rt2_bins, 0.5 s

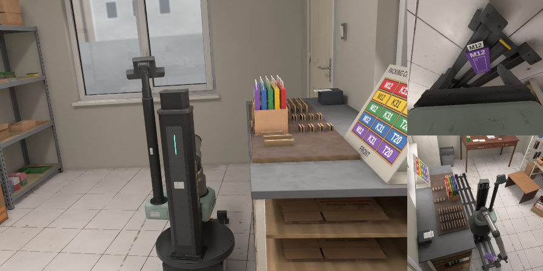R 565 147 176, -31 -15 -94, 71 -69 -13, 104. Base. Camera -1643 -475 1251, 94 22 -25, 21 -98 -7

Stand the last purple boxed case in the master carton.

0 116 119 79 134 133 170 15 128 128 128
